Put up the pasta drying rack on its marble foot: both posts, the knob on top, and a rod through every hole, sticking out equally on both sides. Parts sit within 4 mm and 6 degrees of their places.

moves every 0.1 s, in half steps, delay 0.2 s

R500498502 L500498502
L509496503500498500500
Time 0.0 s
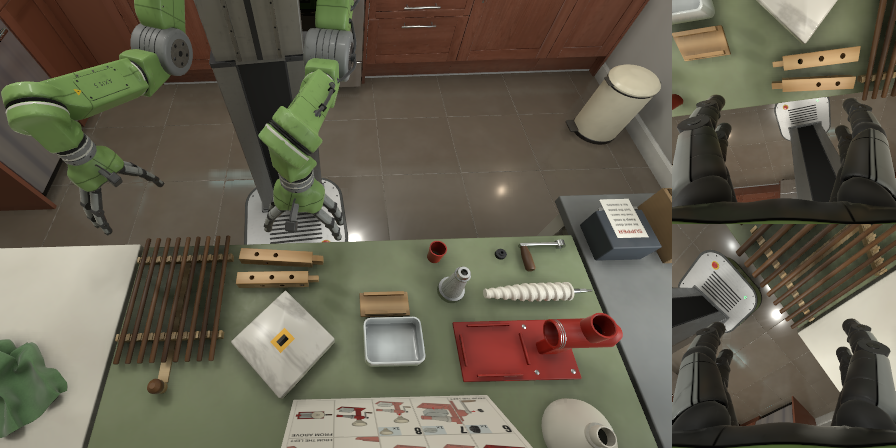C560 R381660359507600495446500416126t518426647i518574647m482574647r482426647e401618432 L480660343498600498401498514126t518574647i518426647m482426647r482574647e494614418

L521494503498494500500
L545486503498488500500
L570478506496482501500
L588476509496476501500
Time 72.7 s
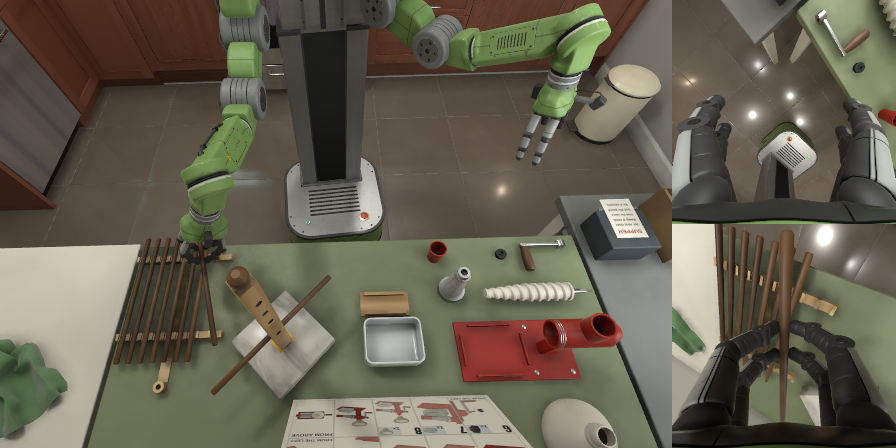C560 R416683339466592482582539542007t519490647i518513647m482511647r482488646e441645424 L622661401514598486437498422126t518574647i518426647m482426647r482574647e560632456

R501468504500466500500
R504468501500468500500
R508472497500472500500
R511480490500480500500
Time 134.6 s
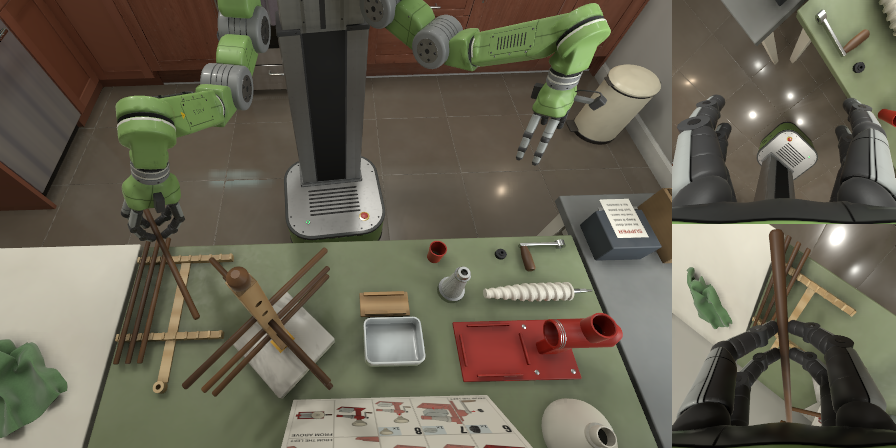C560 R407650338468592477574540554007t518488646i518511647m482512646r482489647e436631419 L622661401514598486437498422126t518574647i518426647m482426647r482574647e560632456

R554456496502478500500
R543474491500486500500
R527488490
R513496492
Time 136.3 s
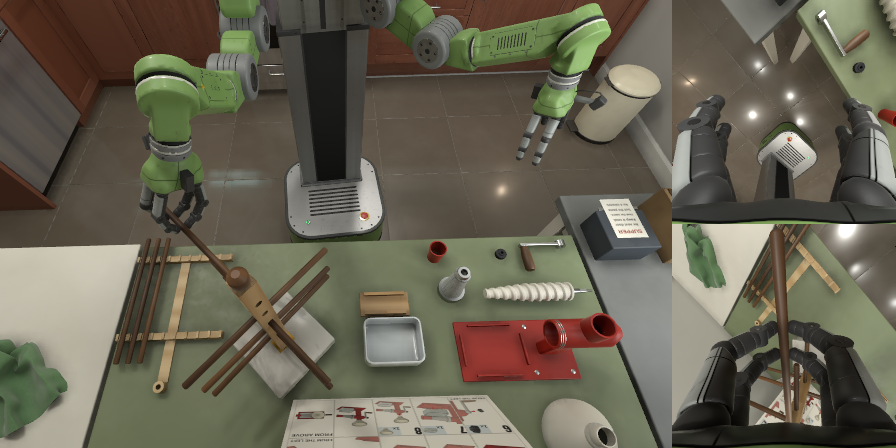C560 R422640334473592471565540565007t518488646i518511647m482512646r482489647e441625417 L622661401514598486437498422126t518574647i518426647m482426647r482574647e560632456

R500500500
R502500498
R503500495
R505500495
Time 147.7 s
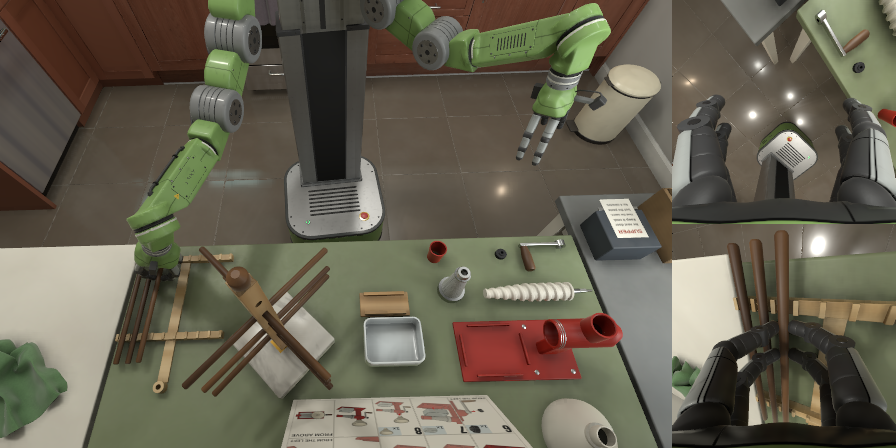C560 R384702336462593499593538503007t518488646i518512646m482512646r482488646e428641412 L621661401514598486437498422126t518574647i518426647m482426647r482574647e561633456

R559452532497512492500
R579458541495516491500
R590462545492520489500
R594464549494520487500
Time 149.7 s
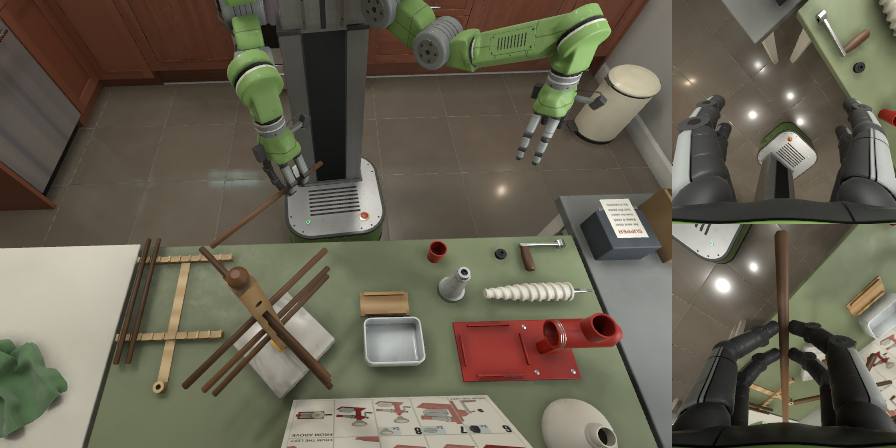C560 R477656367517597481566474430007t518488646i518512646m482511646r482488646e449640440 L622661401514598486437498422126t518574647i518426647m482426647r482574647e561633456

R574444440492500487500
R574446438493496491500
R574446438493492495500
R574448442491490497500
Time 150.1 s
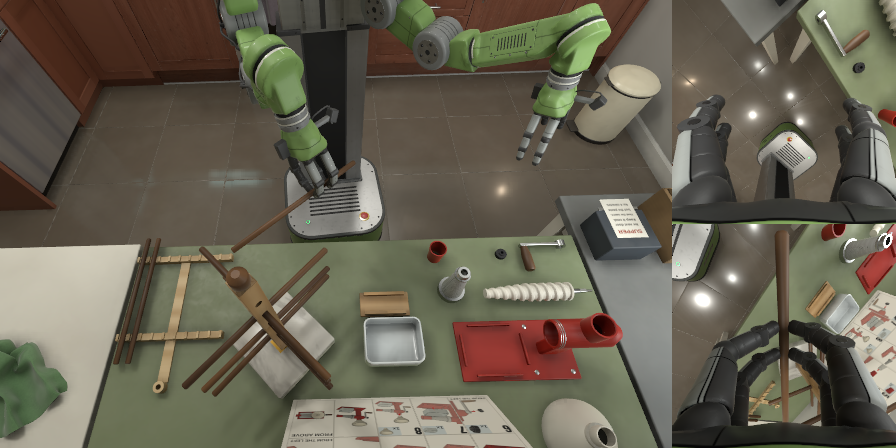C560 R494645354526594476562465430007t518488646i518512646m482511646r482488646e457636425 L622661401514598486437498422126t518574647i518426647m482426647r482574647e561633456

R567452447492492499500
R544464455494494499500
R521476463
R500488474
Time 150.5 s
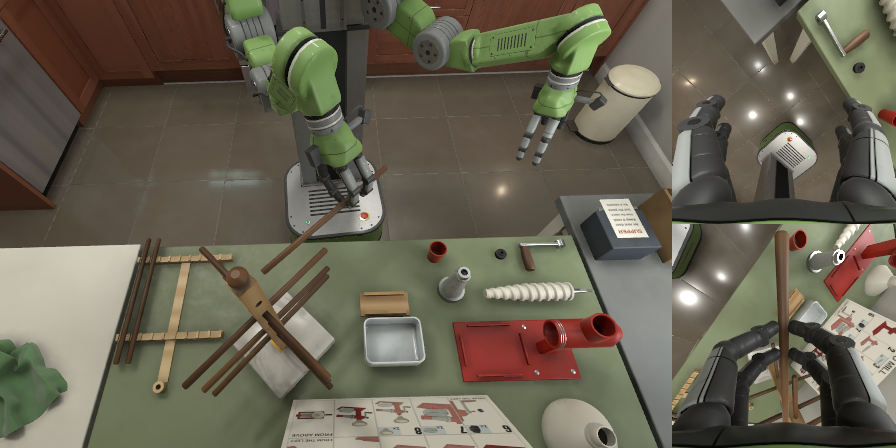C560 R507636343527593474566462435007t518488646i518512646m482511646r482488646e466627412 L622661401514598486437498422126t518574647i518426647m482426647r482574647e561633456

R490494485
hold
hold
hold
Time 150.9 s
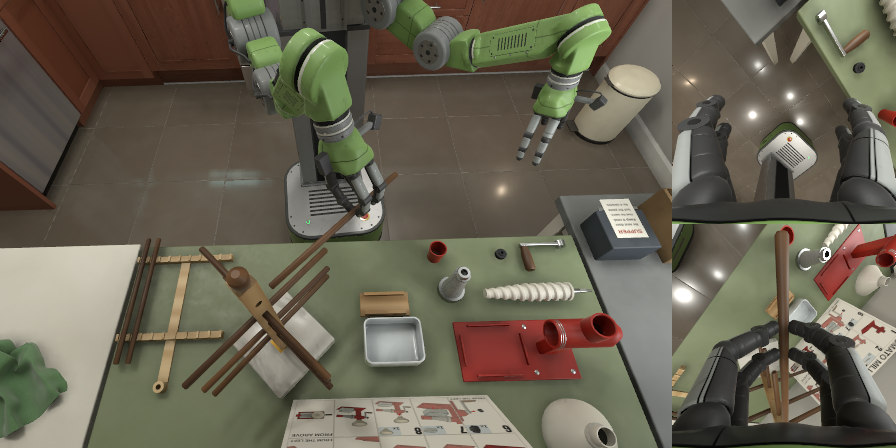C560 R508634338528592474566461436007t518488646i518512646m482511646r482488646e467626408 L622661401514598486437498422126t518574647i518426647m482426647r482574647e560633456

R496498499
R493498497
R493498493
R491498491e495490497 Le502502498
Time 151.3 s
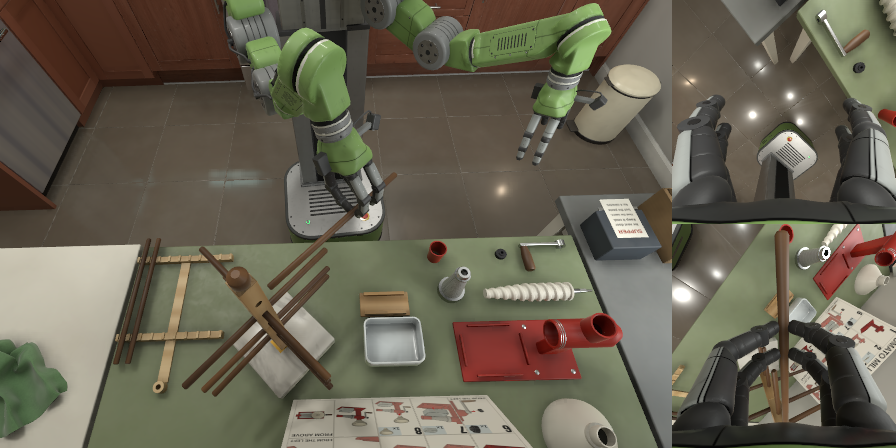C560 R508634337528592473566461436007t518488646i518512646m482511646r482488646e466626408 L622661401514598486437498422126t518574647i518426647m482426647r482574647e561633456

R488498490
R489498492
R489498494
R491496495
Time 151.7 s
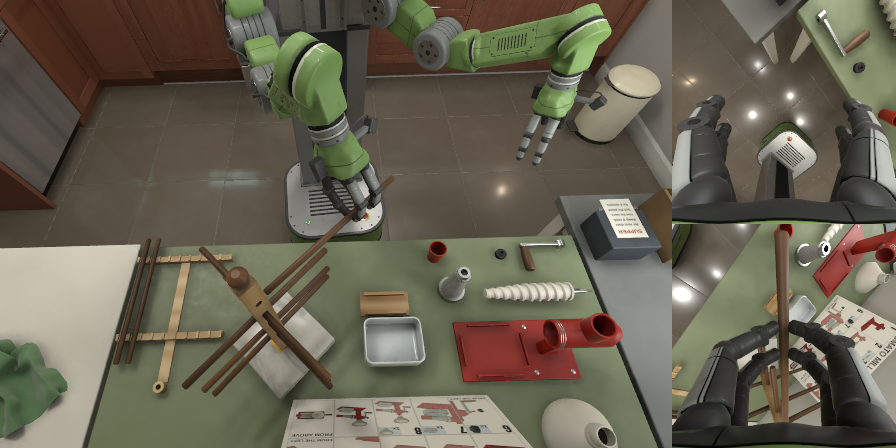C560 R506634335528592473566461436007t518488646i518512646m482511646r482488646e465624407 L622661401514598486437498422126t518574647i518426647m482426647r482574647e561633456

hold
hold
hold
hold
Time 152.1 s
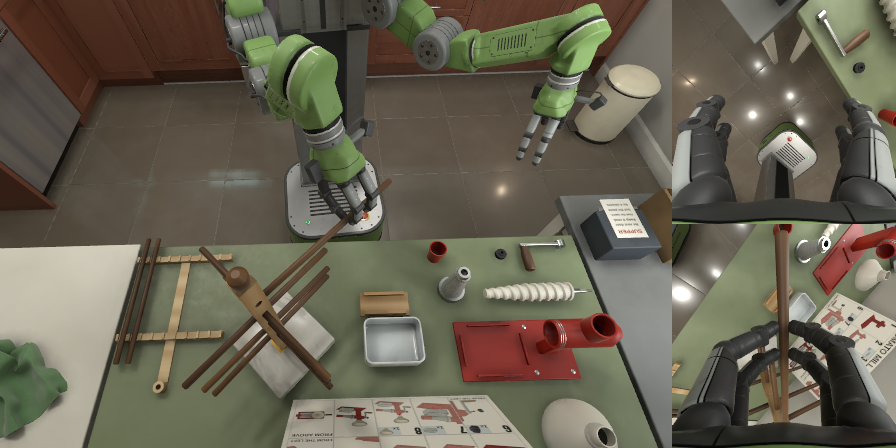C560 R505633334528592473566461436007t518488646i518512646m482511646r482488646e465624407 L622661401514598486437498422126t518574647i518426647m482426647r482574647e561633456

hold
R496500503
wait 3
R492498499
R485498494500498500500
R478498485
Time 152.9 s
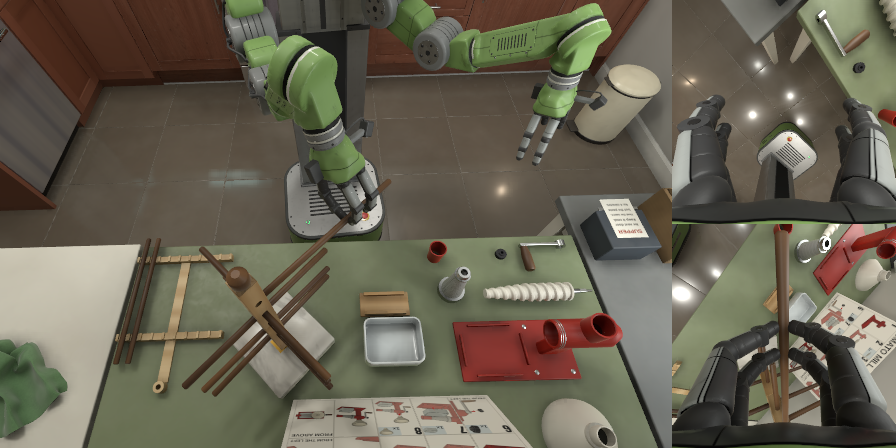C560 R505634334528592473566461436007t518488646i518512646m482511646r482488646e465624407 L622661401514598486437498422126t518574647i518426647m482426647r482574647e561633456

R470498476500498500500
R463498469
R458498462
R453498456
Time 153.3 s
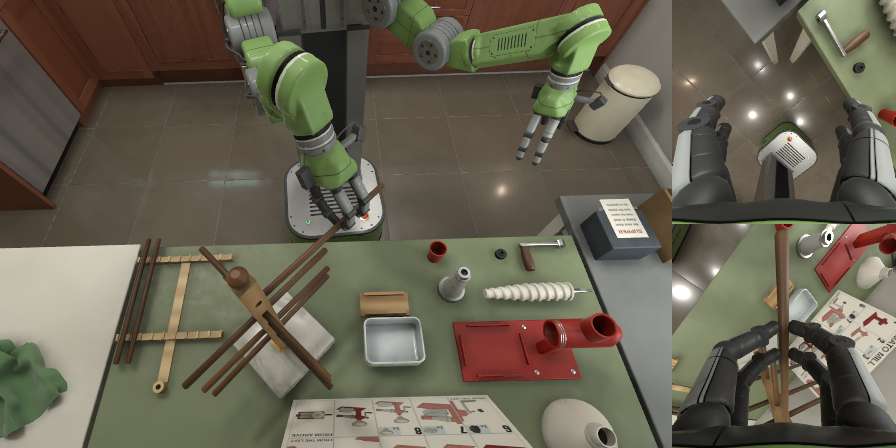C560 R499634329528592474567461437007t518488646i518512646m482511646r482488646e462623403 L622661401514598486437498422126t518574647i518426647m482426647r482574647e561633456

R451498455
R448498453
R448498451
R448498451
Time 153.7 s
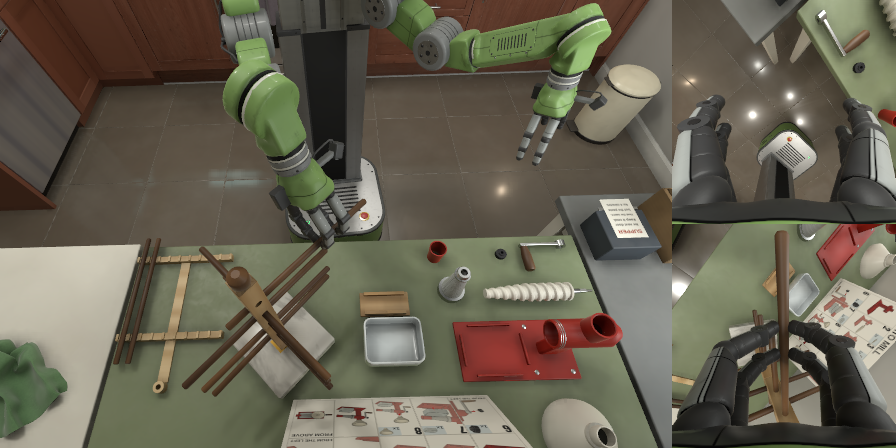C560 R489634319528592474567462437007t518488646i518512646m482511646r482488646e457619397 L622661401514598486437498422126t518574647i518426647m482426647r482574647e561633456

R450498453
R455498458498500500500
R460496464
R472496476
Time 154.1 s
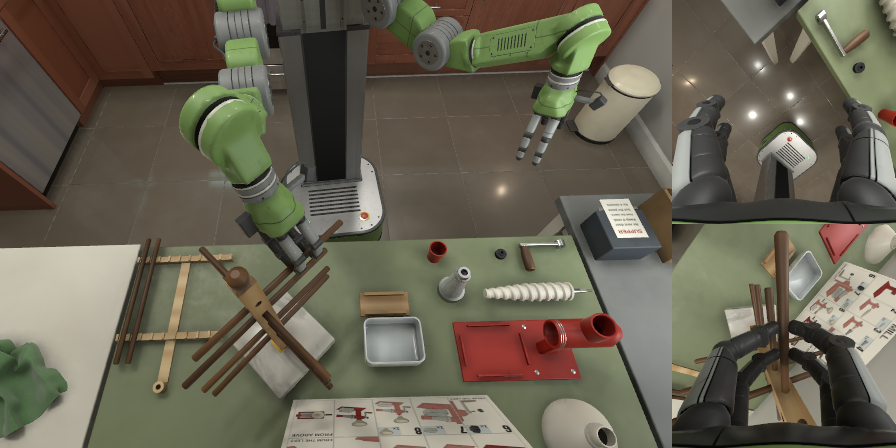C560 R480634309528592474568462437007t518488646i518512646m482512646r482488646e452614391 L622661401514598486437498422126t518574647i518426647m482426647r482574647e561633456

R484498488
hold
R498498502498500500500
hold
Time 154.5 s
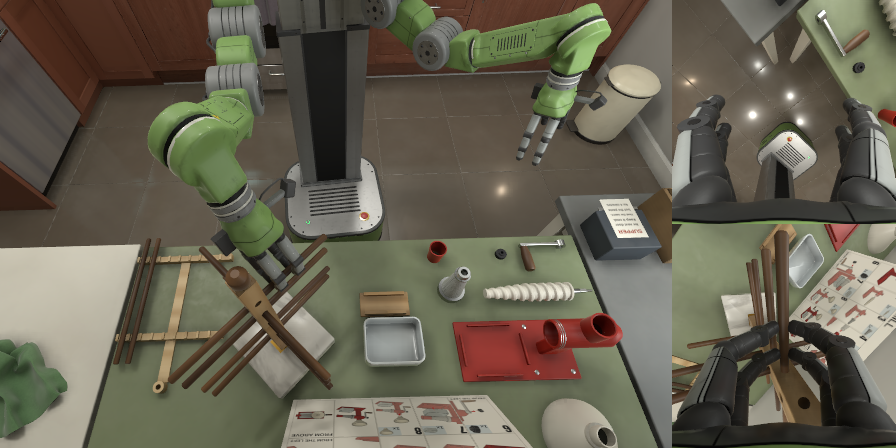C560 R475634304528592474568462437007t518488646i518512646m482512646r482488646e450611389 L622661401514598486437498422126t518574647i518426647m482426647r482574647e561633456

hold
Rt500504498i500495498m500496498r500504498
Rt500501500i500499500m500499500r500501500
Rt500499500i500501500m500501500r500499500
Rt500498500i500502500m500501500r500498500
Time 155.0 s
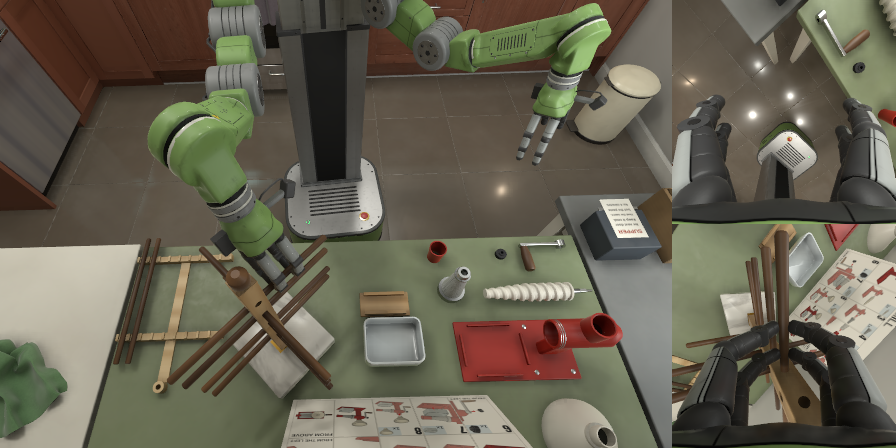C560 R475634304528592474568461438008t518488646i518512646m482512646r482488646e450612389 L622661401514598486437498422126t518574647i518426647m482426647r482574647e561633456

Rt500497500i500502500m500502500r500498500
Rt500497500i500503500m500503500r500497500
Rt500495500i500505500m500505500r500495500
Rr500496500
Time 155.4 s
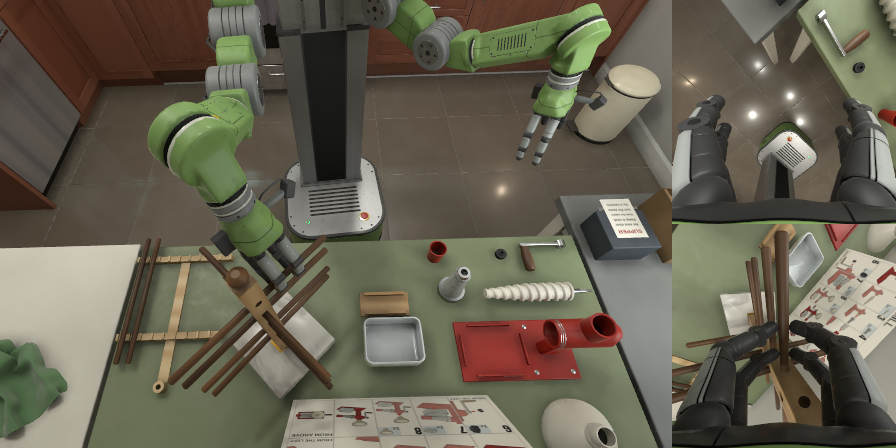C560 R475634304528592473568461437014t518485647i518515647m482514647r482485646e450612389 L622661401514598486437498422126t518574647i518426647m482426647r482574647e561633456

hold
Rm500502500
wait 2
R497490507
R496482511
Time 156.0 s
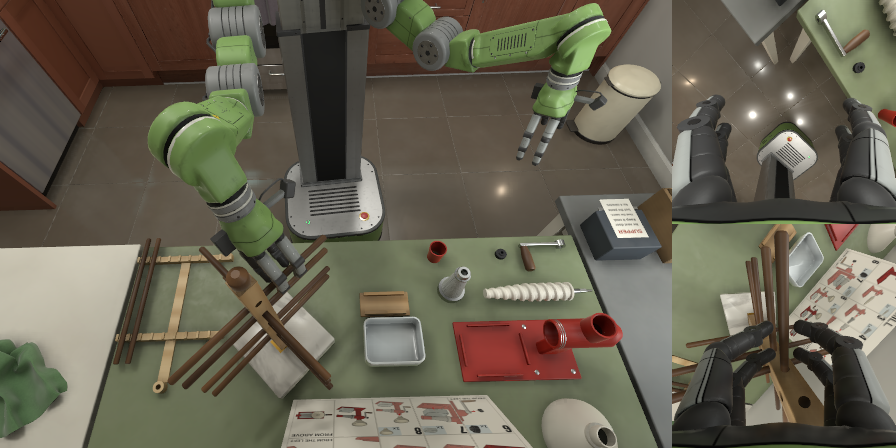C560 R475634304528592474568461437022t518481647i518519647m482519647r482481646e450612389 L622661401514598486437498422126t518574647i518426647m482426647r482574647e561633456

R495470519
R497460531
R504462552502502502500
R511476571505506505500
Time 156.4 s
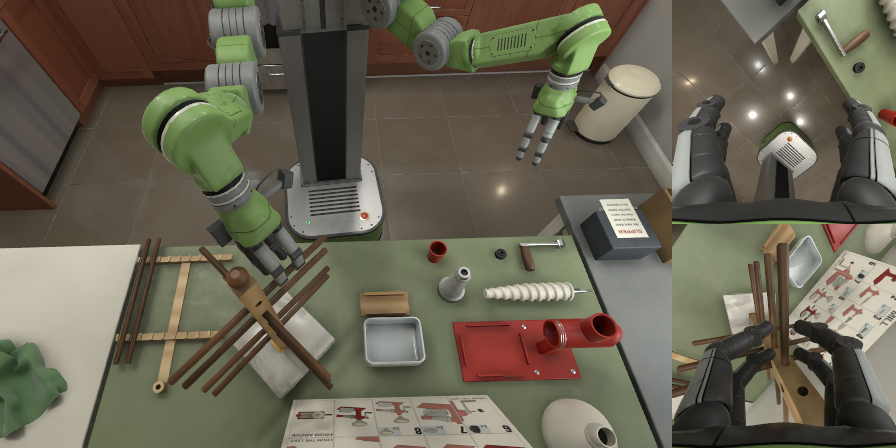C560 R474627309528592473568461437022t518481647i518519647m482519647r482481646e450611390 L622661401514598486437498422126t518574647i518426647m482426647r482574647e561633456

R511490587507508509500
R504502596510510511500
R482510596512510512500
R456516587512508514500
